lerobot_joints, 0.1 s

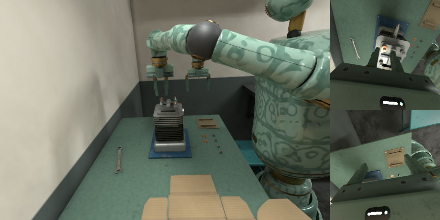R joints 122 68 -106 126 -115 109 -77, 398 -296 181, 0 0 -100, -99 -16 0, 104. L joints 121 -4 -106 58 -96 106 -57, 549 -37 238, 0 0 -100, -99 -15 0, 31. Torso joints 282. Base. Camera 380 678 458, 20 -90 -38, -98 -19 -6
{"right_j1.pos": 122.4, "right_j2.pos": 68.1, "right_j3.pos": -106.1, "right_j4.pos": 125.7, "right_j5.pos": -114.8, "right_j6.pos": 108.5, "right_j7.pos": -77.4, "right_grip.pos": 94, "left_j1.pos": 121.0, "left_j2.pos": -3.7, "left_j3.pos": -106.2, "left_j4.pos": 57.6, "left_j5.pos": -96.1, "left_j6.pos": 105.7, "left_j7.pos": -57.3, "left_grip.pos": 28, "t1.pos": 282.1, "forward.pos": 0.0, "left.pos": 0.0, "turn_left.pos": 0.0}

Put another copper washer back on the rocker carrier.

{"right_j1.pos": 122.4, "right_j2.pos": 68.1, "right_j3.pos": -106.1, "right_j4.pos": 125.8, "right_j5.pos": -114.8, "right_j6.pos": 108.5, "right_j7.pos": -77.3, "right_grip.pos": 94, "left_j1.pos": 123.2, "left_j2.pos": -1.5, "left_j3.pos": -104.7, "left_j4.pos": 63.7, "left_j5.pos": -95.7, "left_j6.pos": 105.9, "left_j7.pos": -53.5, "left_grip.pos": 28, "t1.pos": 282.1, "forward.pos": 0.0, "left.pos": 0.0, "turn_left.pos": 0.0}
